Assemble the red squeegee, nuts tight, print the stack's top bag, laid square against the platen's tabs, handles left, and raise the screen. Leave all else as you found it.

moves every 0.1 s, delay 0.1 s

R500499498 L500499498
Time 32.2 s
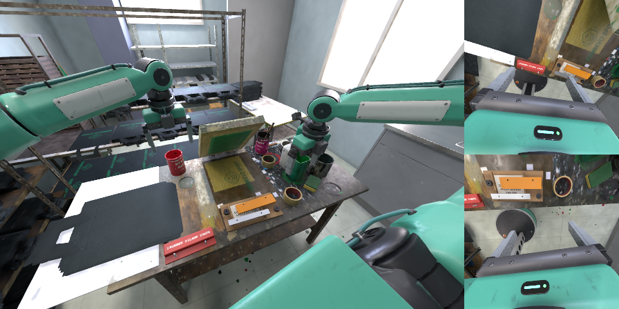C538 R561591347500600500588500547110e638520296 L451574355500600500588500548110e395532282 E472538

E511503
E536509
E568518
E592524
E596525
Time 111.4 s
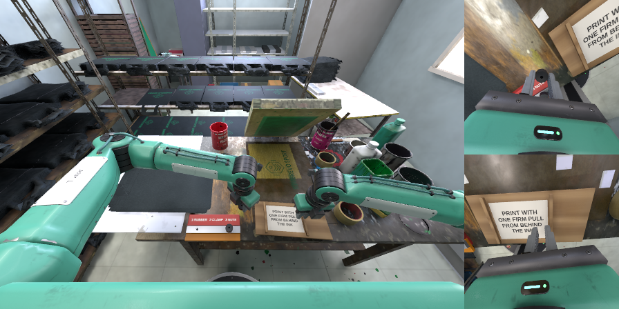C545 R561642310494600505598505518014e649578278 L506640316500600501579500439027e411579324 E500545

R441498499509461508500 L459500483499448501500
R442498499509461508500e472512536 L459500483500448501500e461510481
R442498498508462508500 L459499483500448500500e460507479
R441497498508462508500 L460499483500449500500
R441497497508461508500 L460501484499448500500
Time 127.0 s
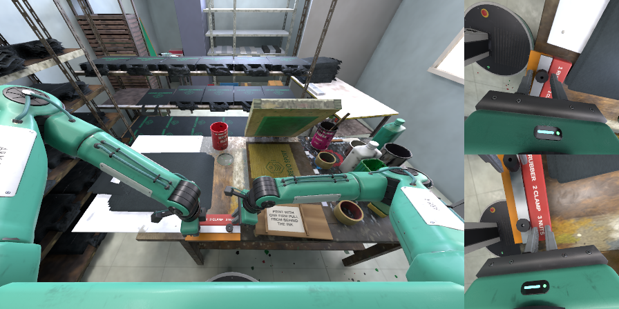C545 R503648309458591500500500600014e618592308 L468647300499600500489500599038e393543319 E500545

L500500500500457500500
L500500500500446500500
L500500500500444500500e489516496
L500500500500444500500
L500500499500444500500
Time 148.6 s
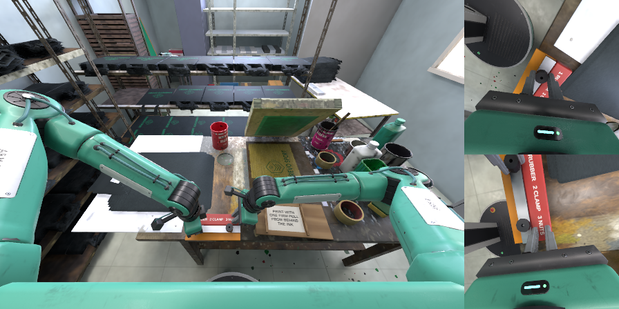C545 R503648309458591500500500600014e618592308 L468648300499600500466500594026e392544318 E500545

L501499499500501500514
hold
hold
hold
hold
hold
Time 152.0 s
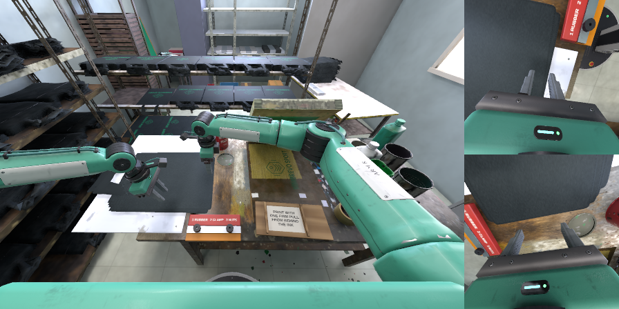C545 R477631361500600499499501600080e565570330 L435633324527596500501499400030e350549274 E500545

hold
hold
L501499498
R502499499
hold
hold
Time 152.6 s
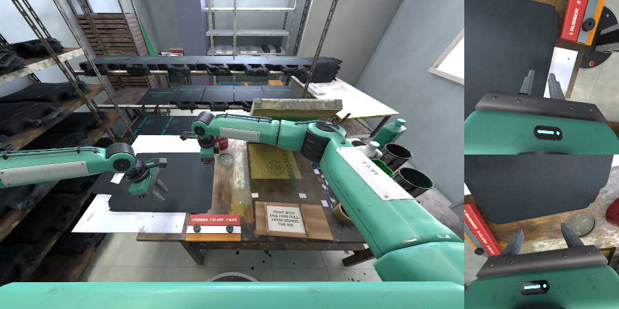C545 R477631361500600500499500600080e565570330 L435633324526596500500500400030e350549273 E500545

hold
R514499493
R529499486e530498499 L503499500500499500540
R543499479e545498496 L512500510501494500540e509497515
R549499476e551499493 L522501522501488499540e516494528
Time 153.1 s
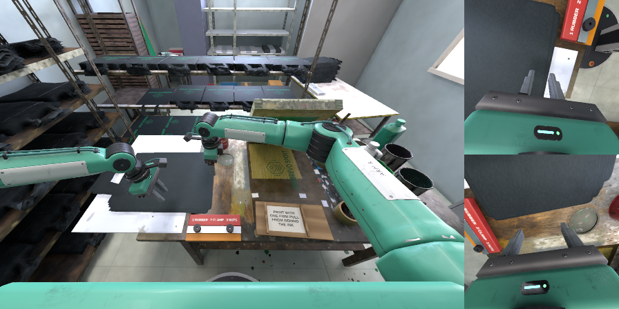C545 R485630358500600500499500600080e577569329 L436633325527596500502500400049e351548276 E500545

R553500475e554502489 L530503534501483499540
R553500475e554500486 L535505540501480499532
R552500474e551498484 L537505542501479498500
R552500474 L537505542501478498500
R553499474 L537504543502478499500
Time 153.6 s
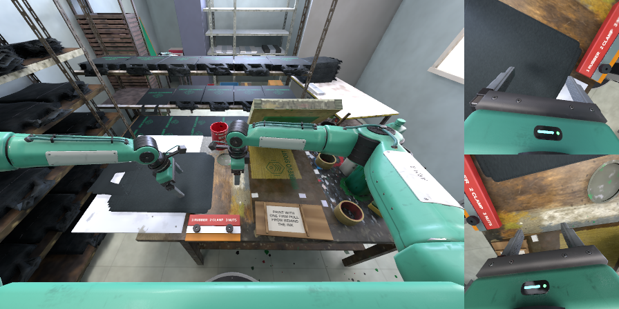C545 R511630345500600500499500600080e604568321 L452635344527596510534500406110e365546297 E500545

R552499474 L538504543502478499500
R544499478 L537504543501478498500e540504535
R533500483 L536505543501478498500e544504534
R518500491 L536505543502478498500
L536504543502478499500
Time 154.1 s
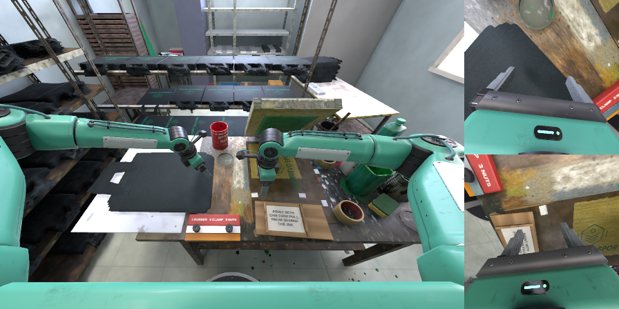C545 R533630335500600500499500600080e623568311 L470638367523595521568500426110e386548315 E500545

R500499499 L535505543502478499500
L534504542502478498500e549509523
L529503535502481498500
L522501527501486499500
L511500515501492500500
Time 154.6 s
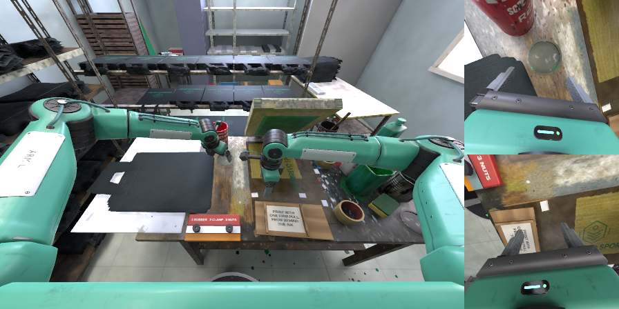C545 R533630334500600500499500600080e622568310 L488640389515594531591500457110e408552325 E500545

hold
hold
hold
hold
L500499499
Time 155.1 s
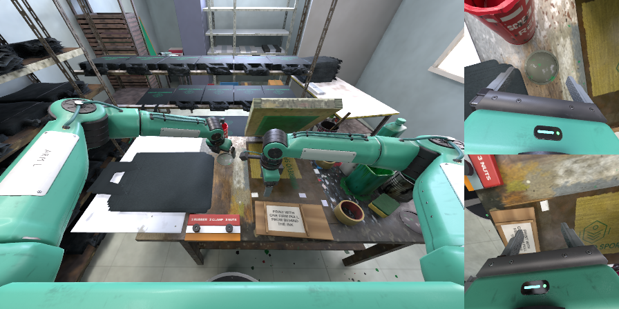C545 R533630334500600500499500600080e623568311 L489640390514594532592500460110e410552326 E500545

hold
R499499500
hold
R499499499
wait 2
L502508503
L504516508
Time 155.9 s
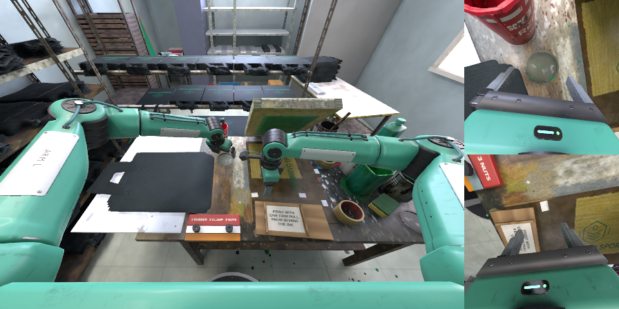C545 R533630335500600500499500600080e622568311 L490641391514594532592500460110e410553326 E500545

L505522509
L505521508
L503519504500500500500e513513503
L501515501
L500511499
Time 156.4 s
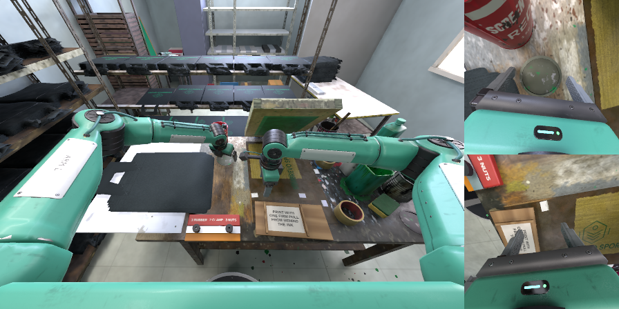C545 R533631334500600500499500600080e622568311 L492653394514594531592500460110e416561327 E500545

L499509499
L499504499
hold
hold
L499501499
L499500499499500500497
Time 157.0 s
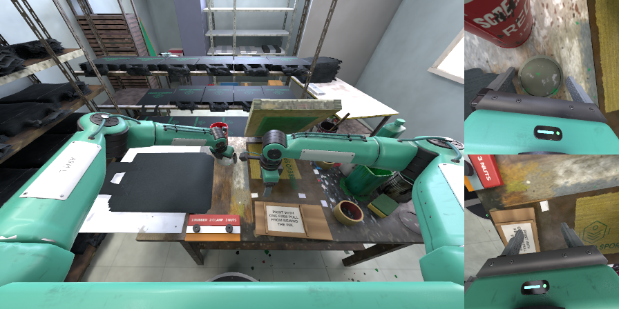C545 R533631335500600500499500600080e622568311 L492655394514594532592500460110e416563328 E500545

hold
hold
L500500499500500500497
hold
L500500499500500499497
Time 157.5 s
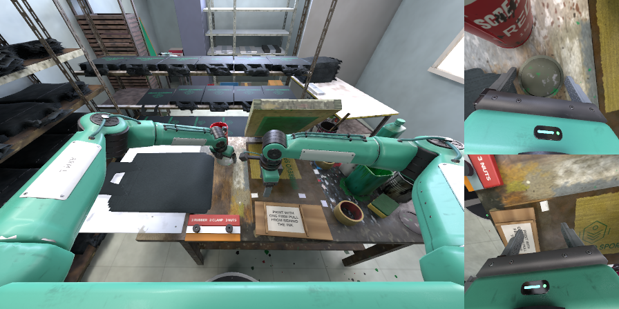C545 R533631335500600500499500600080e622568311 L492655394513594531592500460104e417563328 E500545

hold
L500500499500500500497
hold
L500500499500500499497
hold
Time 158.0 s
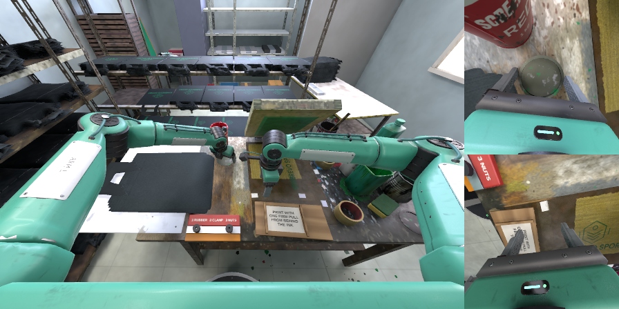C545 R533631335500600500499500600080e622568311 L491655394514594531592500460096e416563328 E500545

L500500499500500500497
hold
L500500498500500500497
hold
hold
L500489499
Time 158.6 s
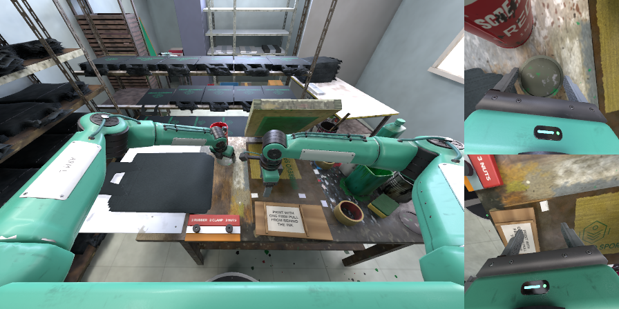C545 R533631335500600500499500600080e622568311 L492655394513594531592500460095e416563328 E500545

L497478498
L485475498
L471481495e474488494
L458488495e468490490
L451494496e462494486
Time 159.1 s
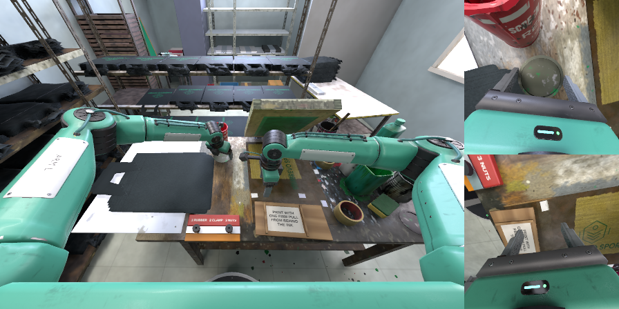C545 R533631334500600500499500600080e622568311 L484646393513594531592500460095e406556325 E500545

L448497501e465499486
L449498506e469502486
R500500499 L450499512e474504487
L451499517e479506489
L454499523e487507493
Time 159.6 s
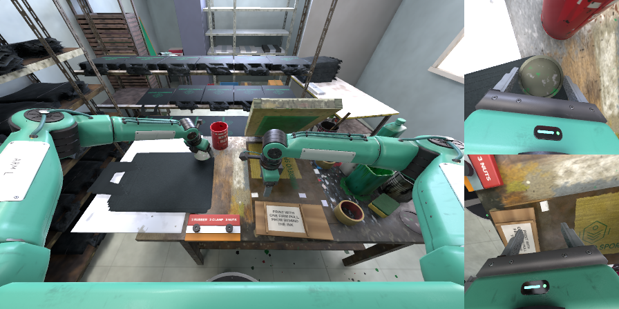C545 R533630335500600500499500600080e623568311 L457645396514594531592500460095e390556317 E500545

L456500527e494509496
L462500533
L467500539
L473501543
R498499500 L477501543
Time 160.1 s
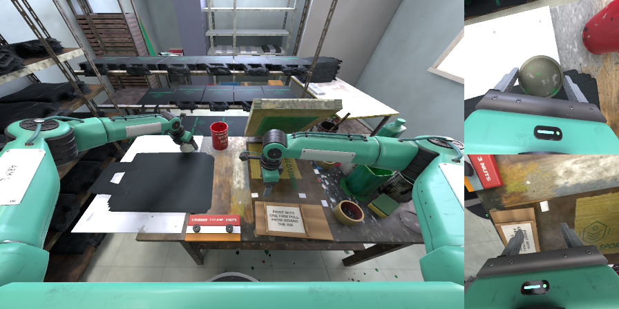C545 R533630335500600500499500600080e623568311 L437646414514594531592500460095e392563318 E500545

R487499506 L484506535501500500500
R474499512 L490512523
R460500518e461501524 L495515511
R452500522e452502526 L498513503
R448499523e447502525 L500509499
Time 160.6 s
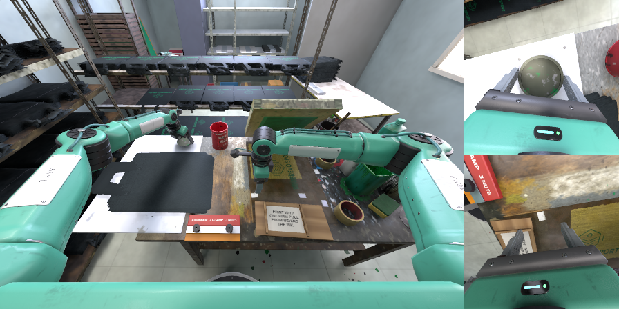C545 R521631340500600499499501600080e608568319 L430651427514594531592499460095e403572322 E500545

R448499523e448502521 L501507498
R448499523
R449499524
R449500524 L501501498
R450500524
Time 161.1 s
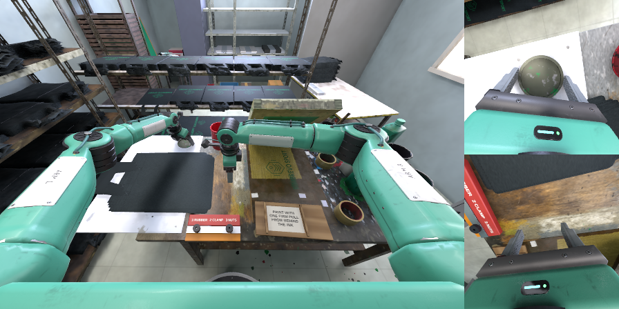C545 R494631353500600499499501600080e580570328 L430653427514594531592500460095e404573323 E500545

R458499520
R468499515e464498502
R483499508
hold
hold
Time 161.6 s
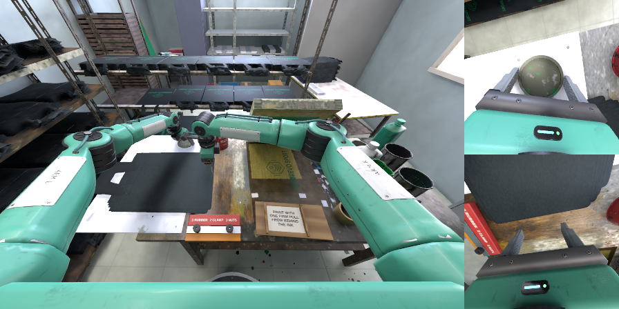C545 R477631361500600499499501600080e564569330 L430653427514594532592500460095e405573323 E500545

hold
hold
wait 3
R502499499
hold
hold
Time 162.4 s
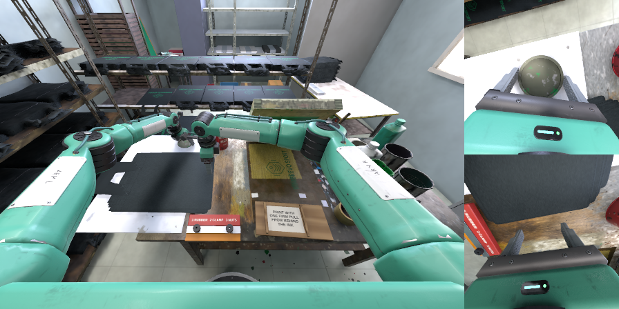C545 R477631361500600500499500600080e565569330 L430653427514594532592500460095e404573323 E500545

hold
R497513498 L501501498500500500515
R493528496
R491540493501499500500
R491542493501498500500
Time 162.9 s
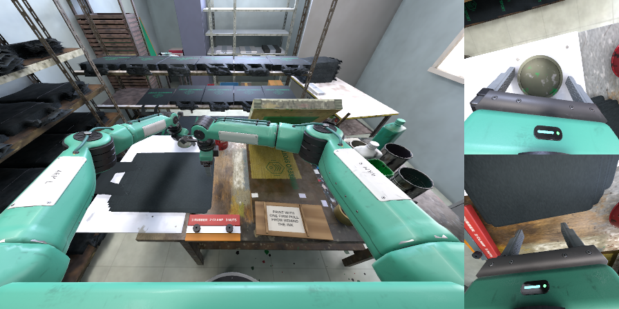C545 R475638360500600500499500600080e562575329 L430653427514594532592500460110e404573323 E500545

R494537495
R498528498e492513497 L500499498
R500518499 L498488494
R500511499 L496475489e483481496
R500504498 L496466487
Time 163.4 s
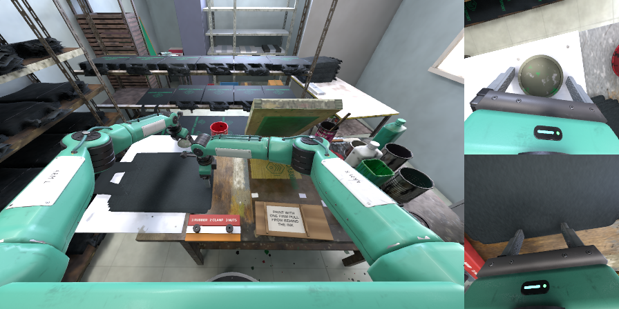C545 R473654359500600500498500600080e559581327 L430651426514594531592500460110e400569321 E500545

L497469488
L499482493
hold
hold
hold
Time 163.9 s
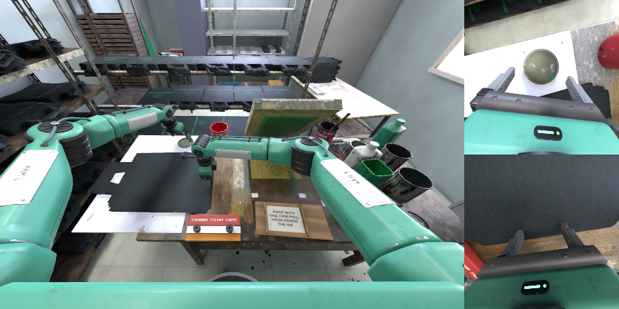C545 R473654359500600500498500600080e559581327 L428641423514594532592500460110e394563319 E500545

R501503498500500500490
R501503498500500500490
R501503499500500500490
R501503499500500500490
R501503499500500500496
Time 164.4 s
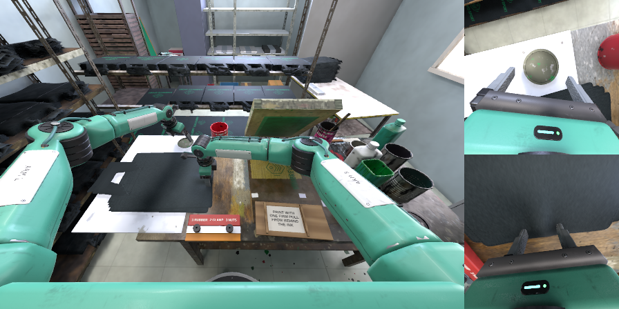C545 R473654359500600500498500600060e559581327 L428641423514594531592500460110e394563319 E500545

hold
R501503498500500500490
R501503498500500500490
R501503499500500500490
R501503499500500499490
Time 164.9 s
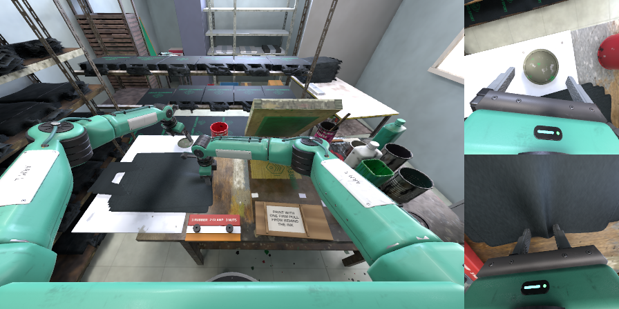C545 R473654359499600500498500600038e559581327 L428641423514594531592500460110e394563319 E500545

R501503499500500499490
R501503499500500500490
R501503498500500500496
hold
R501503498500500500490
